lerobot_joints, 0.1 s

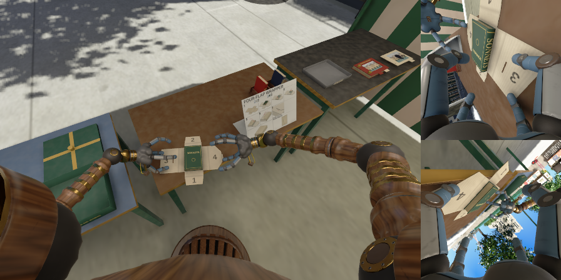R joints 43 64 -125 77 -19 45 60, 579 -2 107, -16 91 -38, -6 37 93, 179, tips 0 -99 179, 99 0 179, 0 99 179, -100 0 179. L joints 100 46 -117 93 101 -48 -36, 561 297 61, 40 -72 -56, -81 0 -58, 130, tips 0 74 178, 75 0 179, 0 -75 179, -75 0 179. Torso joints 557. Base. Camera 104 6 949, 55 5 -84, 9 -100 0
{"right_j1.pos": 42.9, "right_j2.pos": 63.7, "right_j3.pos": -124.9, "right_j4.pos": 77.1, "right_j5.pos": -18.5, "right_j6.pos": 45.0, "right_j7.pos": 59.5, "right_grip.pos": 92, "right_thumb_x.pos": 0.0, "right_thumb_y.pos": -99.4, "right_thumb_z.pos": 179.0, "right_index_x.pos": 99.4, "right_index_y.pos": -0.1, "right_index_z.pos": 178.7, "right_middle_x.pos": 0.0, "right_middle_y.pos": 99.5, "right_middle_z.pos": 179.0, "right_ring_x.pos": -99.8, "right_ring_y.pos": 0.0, "right_ring_z.pos": 178.9, "left_j1.pos": 100.3, "left_j2.pos": 45.8, "left_j3.pos": -117.0, "left_j4.pos": 92.9, "left_j5.pos": 100.6, "left_j6.pos": -47.5, "left_j7.pos": -36.4, "left_grip.pos": 66, "left_thumb_x.pos": 0.0, "left_thumb_y.pos": 74.4, "left_thumb_z.pos": 178.2, "left_index_x.pos": 75.1, "left_index_y.pos": 0.0, "left_index_z.pos": 179.2, "left_middle_x.pos": 0.0, "left_middle_y.pos": -75.1, "left_middle_z.pos": 179.2, "left_ring_x.pos": -75.3, "left_ring_y.pos": 0.3, "left_ring_z.pos": 178.5, "t1.pos": 557.4, "forward.pos": 0.0, "left.pos": 0.0, "turn_left.pos": 0.0}

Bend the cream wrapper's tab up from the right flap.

{"right_j1.pos": 42.3, "right_j2.pos": 63.3, "right_j3.pos": -124.7, "right_j4.pos": 76.8, "right_j5.pos": -18.5, "right_j6.pos": 44.5, "right_j7.pos": 59.6, "right_grip.pos": 92, "right_thumb_x.pos": 0.0, "right_thumb_y.pos": -100.1, "right_thumb_z.pos": 179.1, "right_index_x.pos": 99.3, "right_index_y.pos": 0.0, "right_index_z.pos": 178.7, "right_middle_x.pos": 0.0, "right_middle_y.pos": 99.4, "right_middle_z.pos": 178.9, "right_ring_x.pos": -100.0, "right_ring_y.pos": 0.0, "right_ring_z.pos": 178.9, "left_j1.pos": 100.4, "left_j2.pos": 45.2, "left_j3.pos": -117.0, "left_j4.pos": 92.0, "left_j5.pos": 100.8, "left_j6.pos": -47.7, "left_j7.pos": -37.7, "left_grip.pos": 73, "left_thumb_x.pos": 0.0, "left_thumb_y.pos": 85.5, "left_thumb_z.pos": 178.9, "left_index_x.pos": 75.5, "left_index_y.pos": 0.0, "left_index_z.pos": 179.2, "left_middle_x.pos": 0.0, "left_middle_y.pos": -75.5, "left_middle_z.pos": 179.2, "left_ring_x.pos": -85.1, "left_ring_y.pos": 4.3, "left_ring_z.pos": 178.6, "t1.pos": 556.8, "forward.pos": 0.0, "left.pos": 0.0, "turn_left.pos": 0.0}
